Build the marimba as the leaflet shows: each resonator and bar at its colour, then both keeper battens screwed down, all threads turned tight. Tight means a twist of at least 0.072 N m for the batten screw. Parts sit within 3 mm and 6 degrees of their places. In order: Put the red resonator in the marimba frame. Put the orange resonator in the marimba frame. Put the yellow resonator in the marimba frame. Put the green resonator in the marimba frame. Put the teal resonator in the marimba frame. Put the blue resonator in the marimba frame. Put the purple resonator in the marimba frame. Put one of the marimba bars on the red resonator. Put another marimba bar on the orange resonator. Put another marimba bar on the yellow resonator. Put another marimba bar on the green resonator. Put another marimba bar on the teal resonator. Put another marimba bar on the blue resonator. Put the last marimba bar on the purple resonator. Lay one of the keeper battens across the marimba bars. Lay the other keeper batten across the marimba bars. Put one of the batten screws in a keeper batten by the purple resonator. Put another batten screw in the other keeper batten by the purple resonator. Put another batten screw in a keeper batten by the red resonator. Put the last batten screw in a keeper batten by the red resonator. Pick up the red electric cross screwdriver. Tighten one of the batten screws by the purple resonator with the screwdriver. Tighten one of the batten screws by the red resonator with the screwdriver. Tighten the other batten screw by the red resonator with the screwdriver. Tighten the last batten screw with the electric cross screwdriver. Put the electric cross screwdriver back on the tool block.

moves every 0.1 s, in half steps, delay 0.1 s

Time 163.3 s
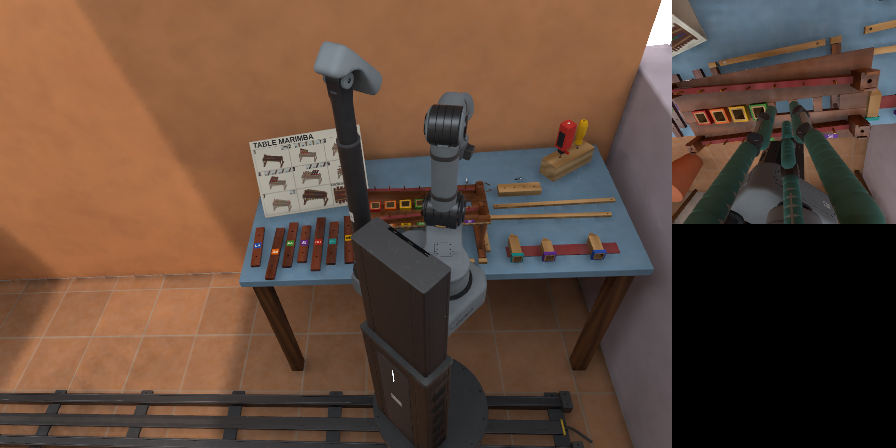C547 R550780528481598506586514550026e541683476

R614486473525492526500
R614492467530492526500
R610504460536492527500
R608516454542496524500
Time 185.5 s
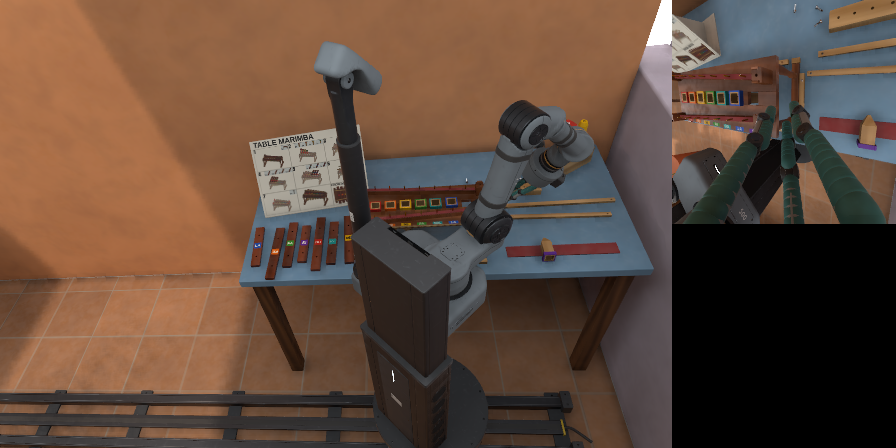C547 R595787512456580540578513561026e588687469

R567564440551504510500
R561566440551508505500
R554564441551512502500
R547562439551516496500
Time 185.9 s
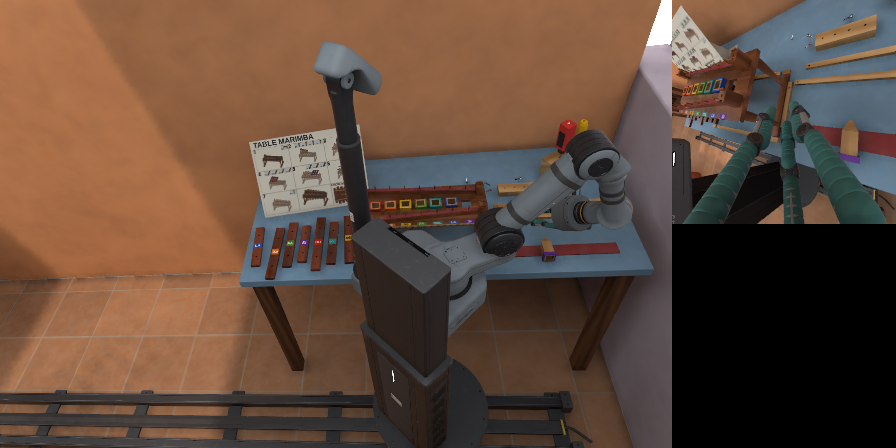C547 R609801499455556569581494558026e621705449

R542560439548520490500
R537558440546524487500
R535556440543528487500
R532554443540532484500
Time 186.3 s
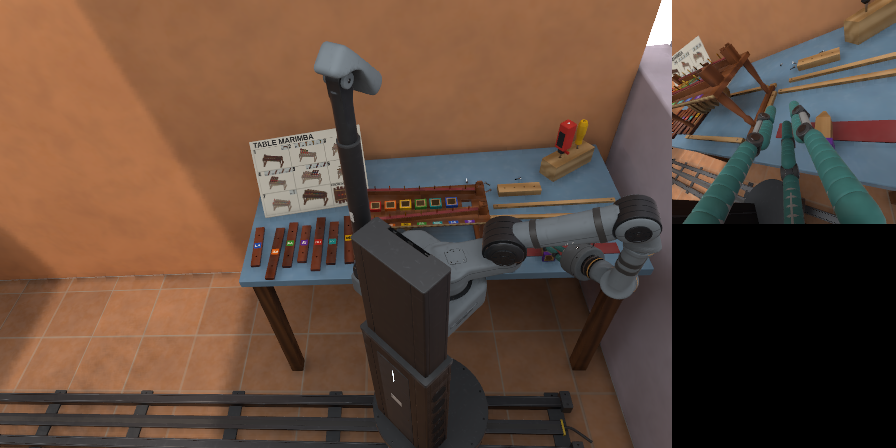C547 R617814486472529592588470536026e635734420

R527550444539534483500
R523548448533536483500
R520544457527534483500
R515540484519528488500
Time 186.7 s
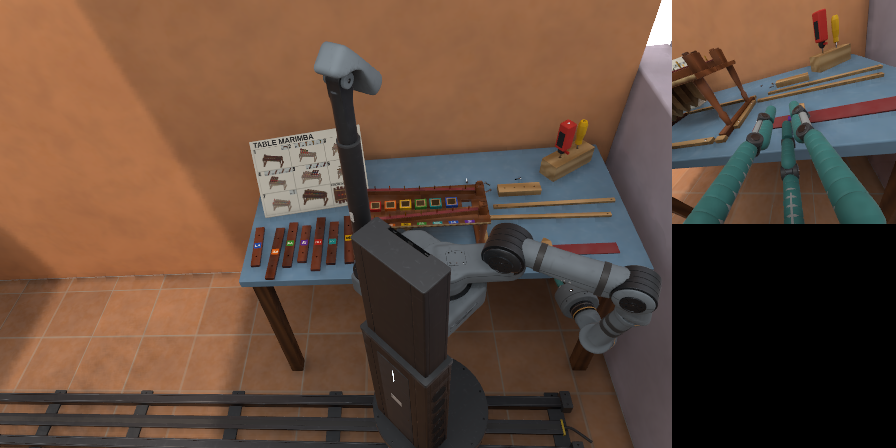C547 R622824474500505600588453503026e630762397

R510536507512518492500
R505528523504510496500
R503518524
R501508516
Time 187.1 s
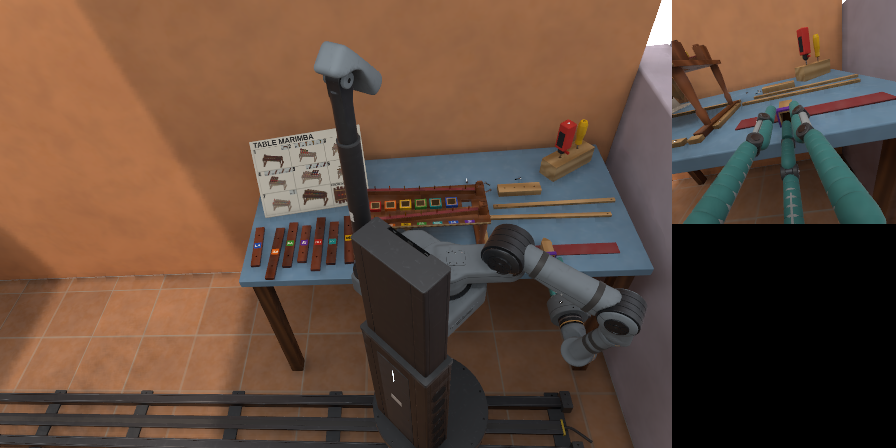C547 R624830478509499600586449492026e627773398

hold
hold
R500500500
hold
hold
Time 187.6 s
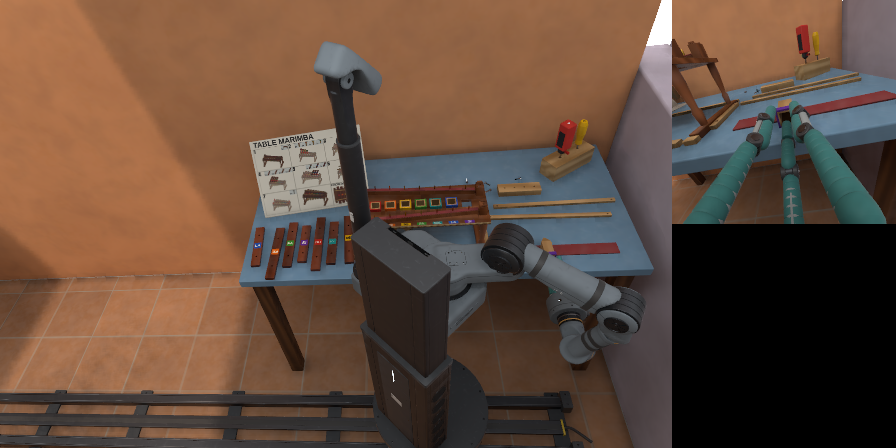C547 R624830478509500600586449492026e628773399

R500502511
R502502523
R503500530
R502500528
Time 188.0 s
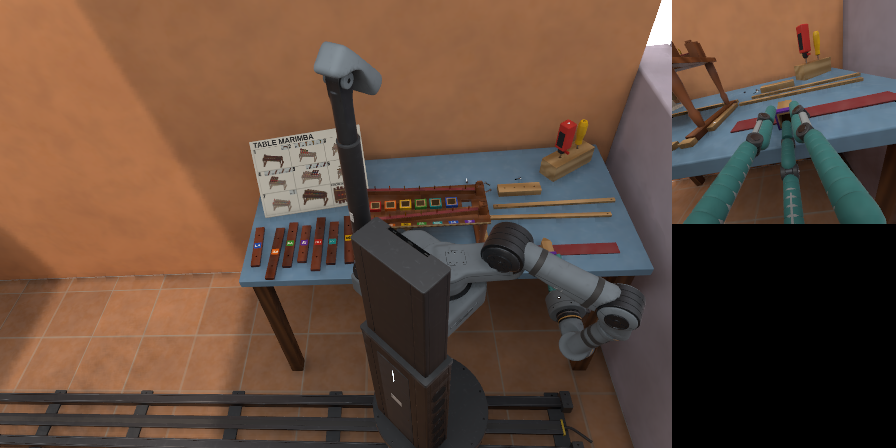C547 R624831482509500600586449492026e629774403

R502500523
R501500518
R501500510
R501500504
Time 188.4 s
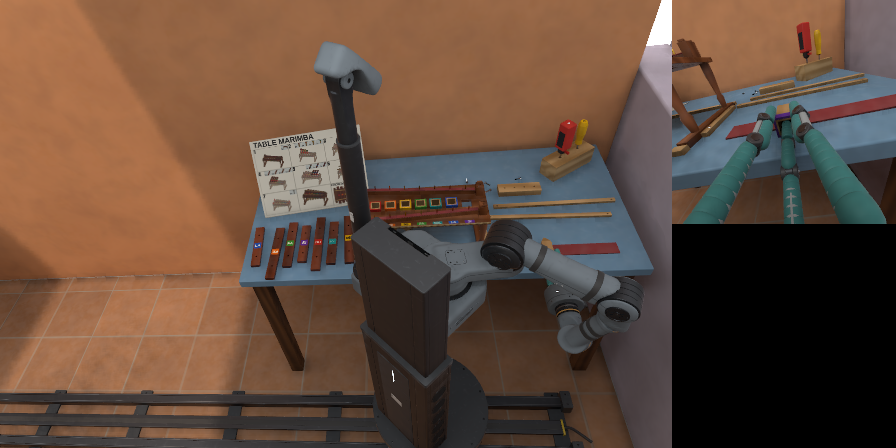C547 R625831486509500600586449492026e630774407

hold
R500500500
R500500500500500500474
hold
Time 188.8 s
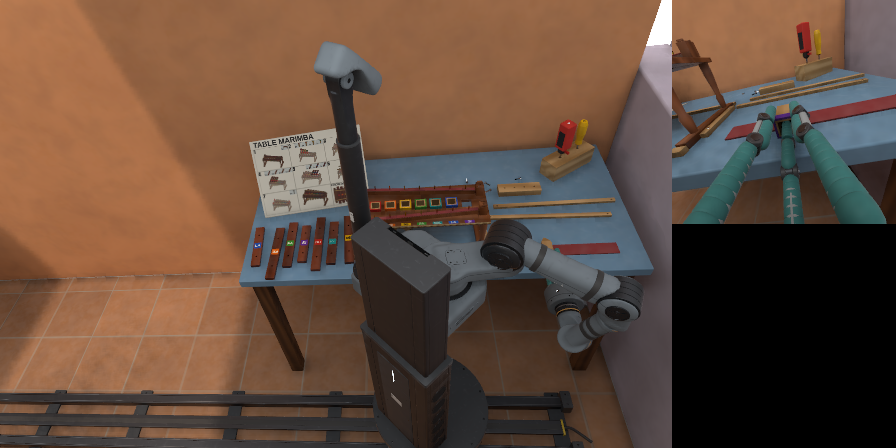C547 R625831487509500600586449492025e631774407

hold
hold
hold
hold
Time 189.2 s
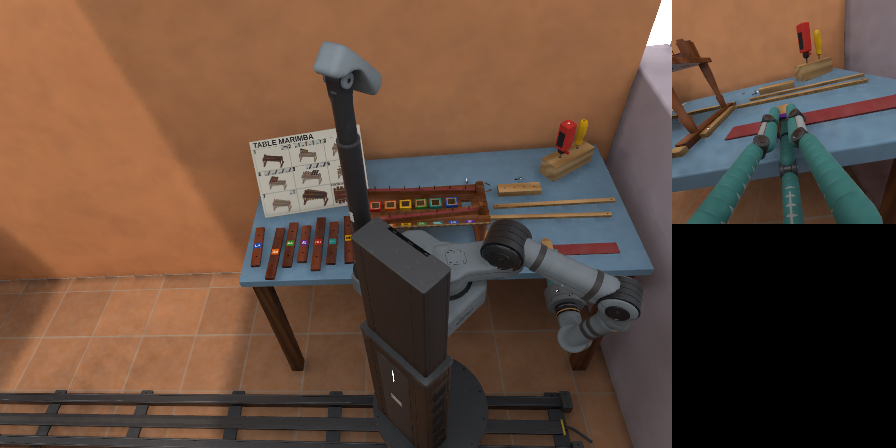C547 R625831486509500600586449492013e631774407

hold
hold
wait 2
R500496500
R500480500
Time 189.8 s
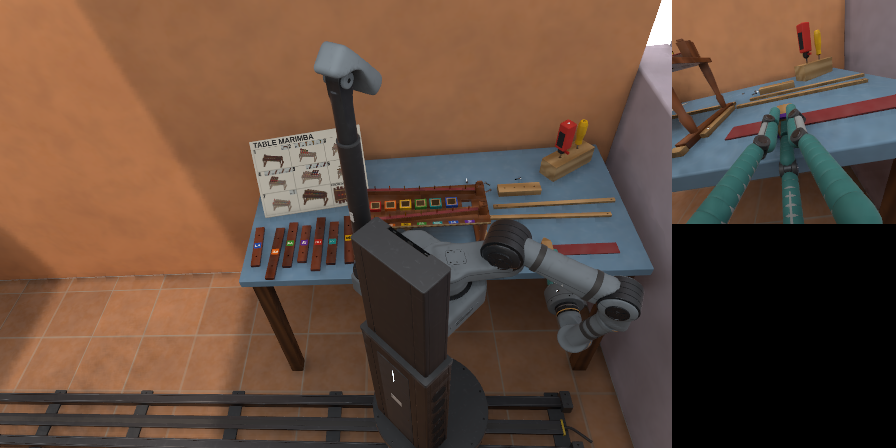C547 R625831486509500600586449492013e631774407

R499462501497496500500
R495450515489484505500
R490446531481472512500
R486446541473464515500
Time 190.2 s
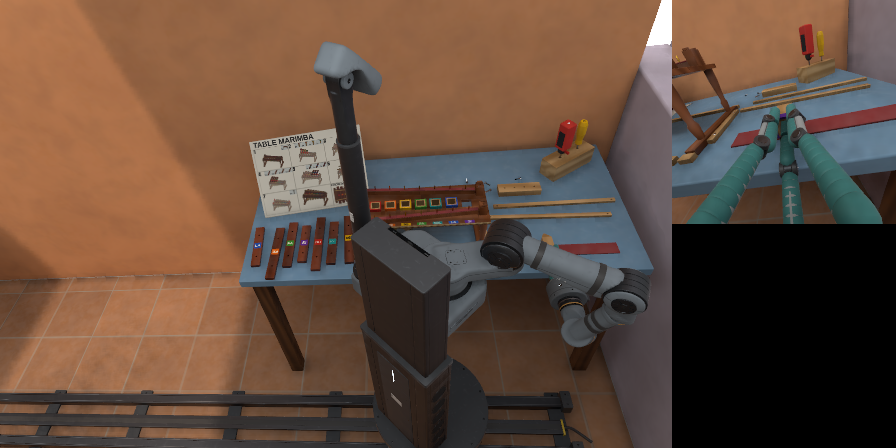C547 R624822489501506600588452502013e635756412

R483444540467464514500
R482440542463466513500
R479440542461470511500
R476440542460474510500
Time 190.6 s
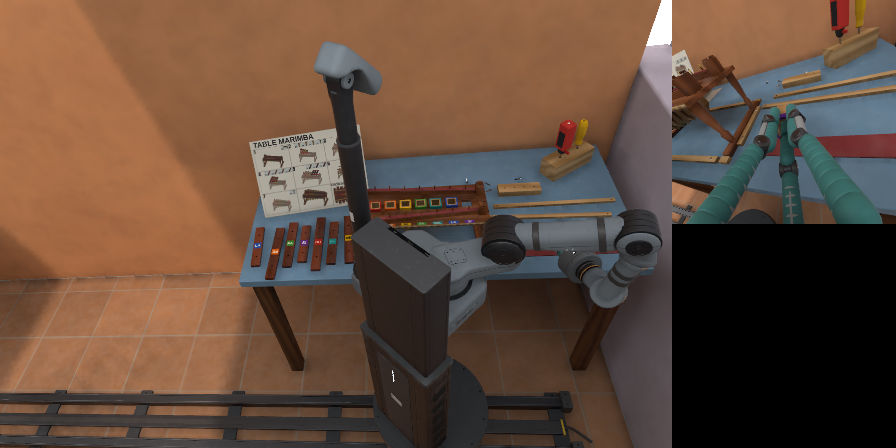C547 R621810498474531591587467536013e633725435

R474436543457478507500
R467434544453482505500
R460432548450486503500
R455430548451492497500
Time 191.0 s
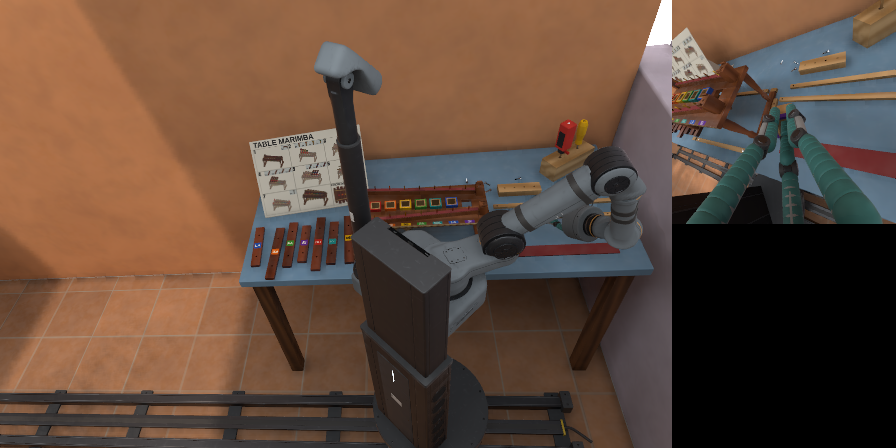C547 R615796507459558570581489557013e613699457

R449426545451496491500
R443422542451498486500
R438422542451502480500
R428428537453506476500
